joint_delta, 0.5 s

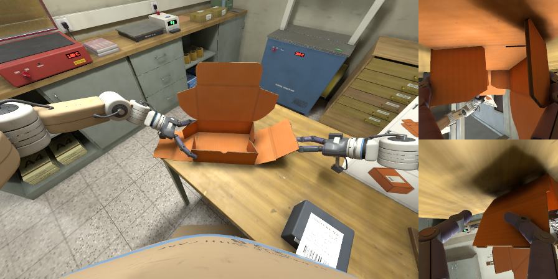R joints 81 85 -106 117 -15 8 -3, 416 -311 936, 55 62 -56, -60 76 25, 46, tips 0 -32 146, 0 31 146. L joints 78 29 -98 73 -31 37 -39, 453 44 907, -7 -85 -53, 100 -8 0, 126, tips 0 84 139, 0 -81 141. Torso joints 497. Base. Head 0 52. Camera 97 -2 1360, 62 0 -79, 0 -100 0

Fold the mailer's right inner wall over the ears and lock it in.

R497480523564512410741501i500501501 L502497498495499504498500t500468509i500550509 B500500500
